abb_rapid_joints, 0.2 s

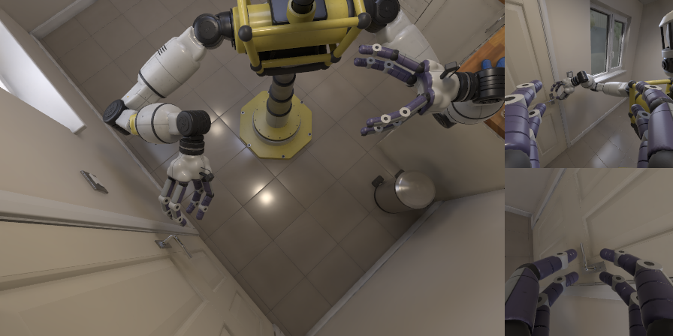R joints 60 56 -33 131 -143 104 -88, 746 -503 1140, 81 -24 -53, 26 -66 70, 49, tips 29 -37 235, 29 37 234, -29 37 234, -29 -37 234. L joints 66 34 -15 116 -56 70 -104, 482 111 1436, -12 -99 -7, -99 13 -4, 202, tips 29 117 235, 29 -117 234, -29 -117 234, -29 117 234. Torso joints 560. Camera 870 -263 2232, -24 2 -97, 12 99 -1
T_ROB_R: MoveAbsJ [59.5,56.1,-33.0,130.7,-143.1,103.5,-87.7], vmax, fine, tool0;
T_ROB_R: g_MoveTo 49.0;
T_ROB_R: Set_thumb [29.5,-37.4,234.8];
T_ROB_R: Set_index [29.5,37.1,234.4];
T_ROB_R: Set_middle [-29.5,37.1,234.4];
T_ROB_R: Set_ring [-29.5,-37.1,234.4];
T_ROB_L: MoveAbsJ [66.4,34.1,-14.7,115.9,-55.9,69.6,-104.1], vmax, fine, tool0;
T_ROB_L: g_MoveTo 201.7;
T_ROB_L: Set_thumb [29.5,116.9,234.5];
T_ROB_L: Set_index [29.5,-116.9,234.5];
T_ROB_L: Set_middle [-29.5,-116.9,234.5];
T_ROB_L: Set_ring [-29.5,116.9,234.5];
Set_torso [560.3];

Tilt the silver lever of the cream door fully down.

T_ROB_R: MoveAbsJ [67.2,51.0,-44.7,125.7,-148.7,112.3,-86.8], vmax, fine, tool0;
T_ROB_R: g_MoveTo 49.4;
T_ROB_R: Set_thumb [29.5,-37.5,234.8];
T_ROB_R: Set_index [29.5,37.4,234.5];
T_ROB_R: Set_middle [-29.5,37.4,234.5];
T_ROB_R: Set_ring [-29.5,-37.5,234.4];
T_ROB_L: MoveAbsJ [66.5,34.2,-14.6,116.1,-56.1,69.4,-103.9], vmax, fine, tool0;
Set_torso [559.2];
